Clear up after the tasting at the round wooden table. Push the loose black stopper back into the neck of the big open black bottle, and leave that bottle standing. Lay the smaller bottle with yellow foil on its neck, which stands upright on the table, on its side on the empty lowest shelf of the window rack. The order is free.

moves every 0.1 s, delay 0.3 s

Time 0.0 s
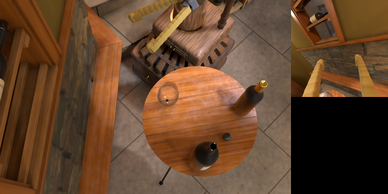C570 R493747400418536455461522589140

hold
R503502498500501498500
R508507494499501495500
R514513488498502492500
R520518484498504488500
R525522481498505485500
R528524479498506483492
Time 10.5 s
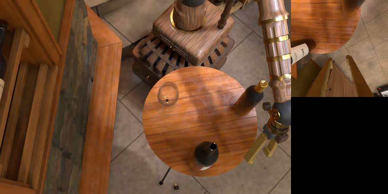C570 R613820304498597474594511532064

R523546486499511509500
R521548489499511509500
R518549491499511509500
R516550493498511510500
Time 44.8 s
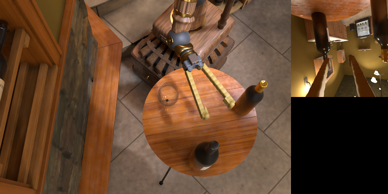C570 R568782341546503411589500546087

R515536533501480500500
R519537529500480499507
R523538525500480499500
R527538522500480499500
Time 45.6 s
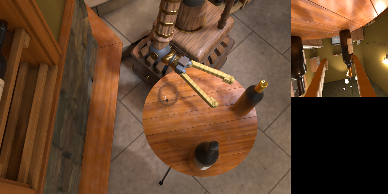C570 R583812369583505445555499583108

R507505502500497501500
R502501501
hold
hold
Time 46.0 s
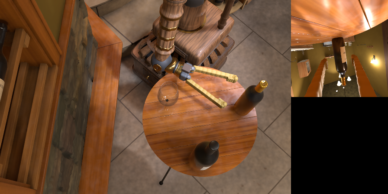C570 R591820373590504456544500590108

R500500500
hold
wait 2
R507500497500500500496
R514500493500500500491
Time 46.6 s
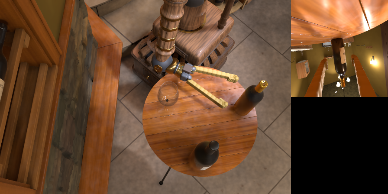C570 R592821373590505458542500591108

R520500490
R523500489500499500487
R525500488
R524500488500500500487
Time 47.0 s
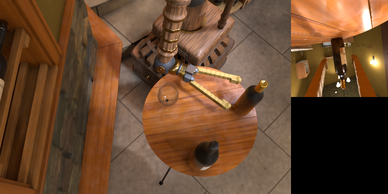C570 R596821371591505458542500591108

R520500490
R515500493
R508500497
hold
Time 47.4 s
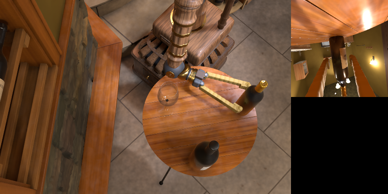C570 R606821367591505459541500591092

hold
R499500500500500500471
hold
hold
hold
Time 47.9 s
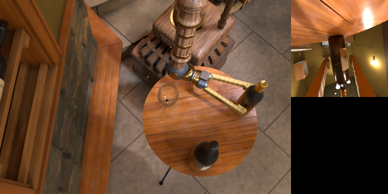C570 R610821365591505459541500591092

hold
hold
hold
hold
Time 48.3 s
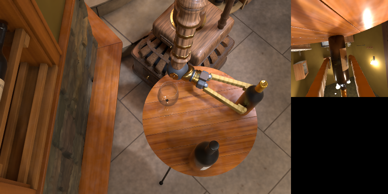C570 R609821365591505459541500591081

hold
hold
hold
hold
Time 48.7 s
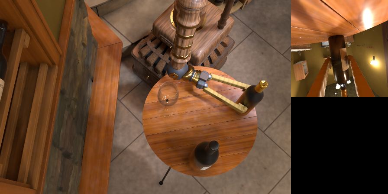C570 R609821365591505459541500591073

R500493500
R500486500
R500478500
R500473500
R500476500
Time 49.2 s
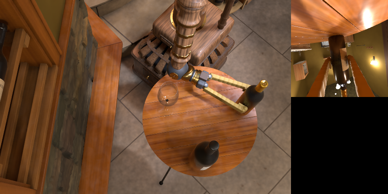C570 R609820365591506459541500591073

R500482501
R500490500
R500494500
hold
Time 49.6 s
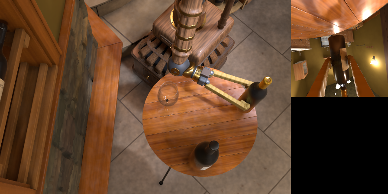C570 R610811365591506459541500591073

hold
R494493498501501501500
R487487496502503503500
R479479493504504505500
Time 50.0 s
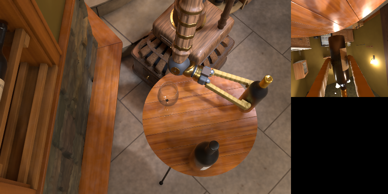C570 R610810365591506459541500591073

R474473491505505506500
R468467488506506508500
R465463486507507509500
R462461485507508509500
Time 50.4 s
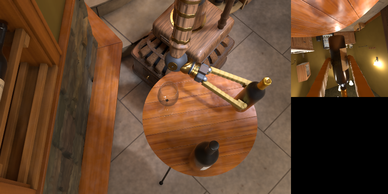C570 R603805363589513456545497589073

R462460484506508508500
R461461484506507508500
R461462484506507508500
R460463484506508508500
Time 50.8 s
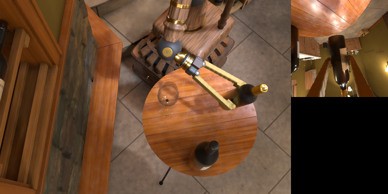C570 R588790357581532451554494584073

R460464484506508509500
R459464485506508509500
R457466486506508509500
R455467487506509509500
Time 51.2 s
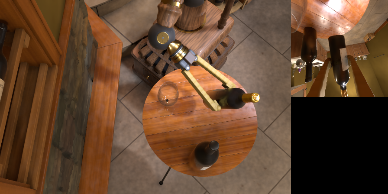C570 R571776350570548448563493578073

R455468487506509510500
R453470488506509510500
R452473489507510510500
R451474490507511510500
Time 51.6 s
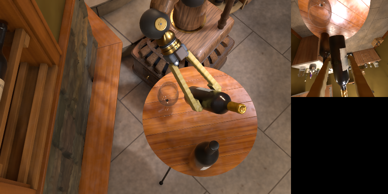C570 R552762344556564447572494569073

R450475490507511510500
R449477491507510510500
R448480492507510511500
R448480492507511511500
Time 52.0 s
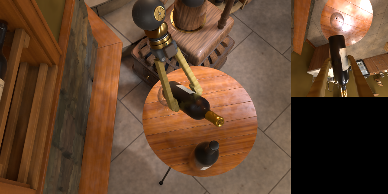C570 R531752340536578449582499557073

R448480492507512511500
R448481492507511511500
R448481492507511512500
R449482493507512512500
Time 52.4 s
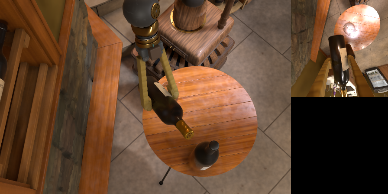C570 R509744337516589456590506543073

R450480493507512512500
R450480493507512512500
R450481493507512512500
R451480493507512512500
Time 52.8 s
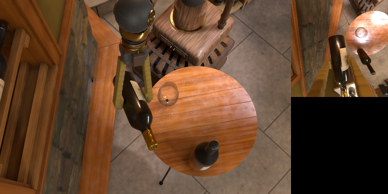C570 R487738334493594467594517529073

R452480493507511512500
R453481493507511512500
R454481493506512513500
R455481493506512513500
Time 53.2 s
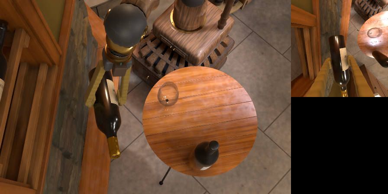C570 R466730332473595482594530514073

R457482493506511512500
R463485494506510511500
R471488496505508510500
R480491496503505507500
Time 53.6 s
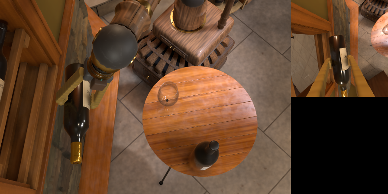C570 R446723329456590497590544502073

R487493497501503505500
R493497498
hold
hold
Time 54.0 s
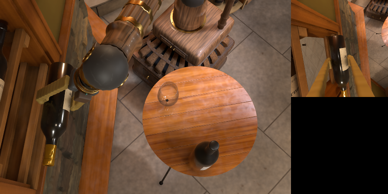C570 R435720328447584508584554495073

hold
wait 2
R501496500501500501500
hold
hold
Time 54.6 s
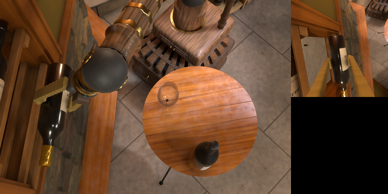C570 R434720327445583508583555495073

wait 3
R501496501
hold
hold
R501496500
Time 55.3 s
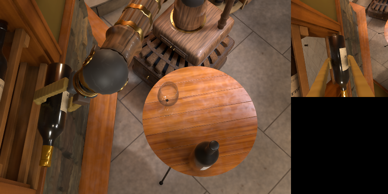C570 R434720327445583509583556495073

hold
R500496500
R493499501
R484502502
R473506503500501500500
R465507504
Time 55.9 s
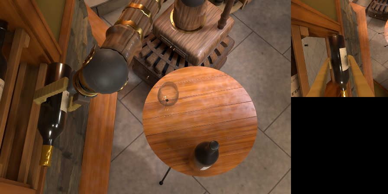C570 R434720327445583509583556495073

R463509504501501501500
R466509504
R472508502501501501500
R477507502
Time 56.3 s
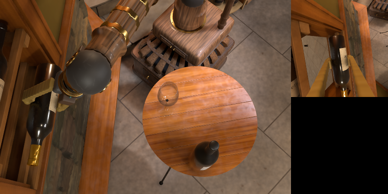C570 R425722328445583509583555495073

R483507501
R488506501
R493505501
R496504500
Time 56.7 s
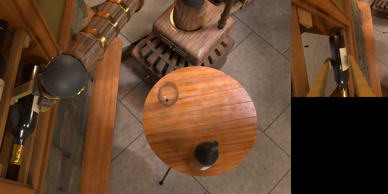C570 R409728329445583511583555494073

hold
hold
hold
R501501501500500500523
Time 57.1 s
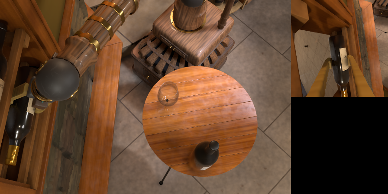C570 R405732330445583511583556494073

hold
hold
hold
hold
hold
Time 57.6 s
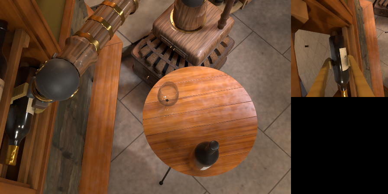C570 R405732330445582511583556495073

hold
hold
R504496500
R510489499
